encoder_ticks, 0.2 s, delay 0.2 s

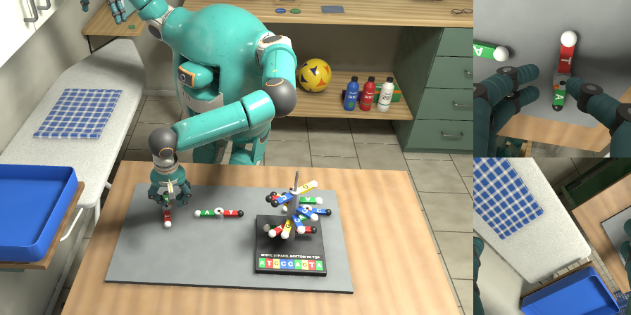R joints -9 147 64 89 -34 108 139, 314 -201 458, 0 0 -100, 0 100 0, 126, tips 0 -75 146, 12 74 147, -12 74 147. L joints 101 57 -90 77 -68 80 -8, 535 207 94, -13 -12 -99, 70 -71 -1, 24, tips 0 21 146, 12 -20 147, -12 -20 147. Torso joints 467. Base. Camera 1139 822 949, -64 -43 -64, -56 83 0
1948,3717,2777,3064,1656,3276,3634,126,0,-75,146,12,74,147,-12,74,147,3198,2702,1024,2929,1279,2959,1960,24,0,21,146,12,-20,147,-12,-20,147,467,0,0,2048

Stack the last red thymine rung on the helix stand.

1948,3716,2777,3064,1657,3276,3634,126,0,-75,146,12,74,147,-12,74,147,3169,2653,1022,2892,1260,2930,1939,24,0,22,146,12,-20,147,-12,-20,147,468,0,0,2048
